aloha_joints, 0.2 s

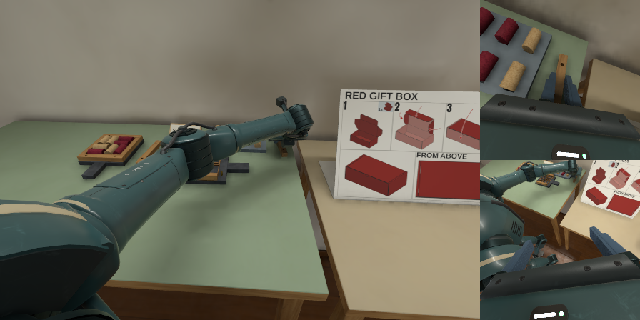R joints 36 88 30 116 -36 95 -15, 249 -283 1215, 35 70 -62, 92 -37 10, 110. L joints 78 22 -76 47 -148 69 71, 743 322 873, 58 45 -68, 62 -78 1, 17. Torso joints 302. Base. Head 34 34. Camera 102 50 1248, 68 47 -56, 57 -82 0
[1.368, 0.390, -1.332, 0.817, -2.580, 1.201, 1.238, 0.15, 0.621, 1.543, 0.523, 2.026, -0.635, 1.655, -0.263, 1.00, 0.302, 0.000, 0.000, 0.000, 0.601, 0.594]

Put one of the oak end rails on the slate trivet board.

[1.373, 0.391, -1.330, 0.821, -2.578, 1.206, 1.235, 0.09, 0.621, 1.542, 0.524, 2.026, -0.635, 1.656, -0.262, 1.00, 0.302, 0.000, 0.000, 0.000, 0.601, 0.594]
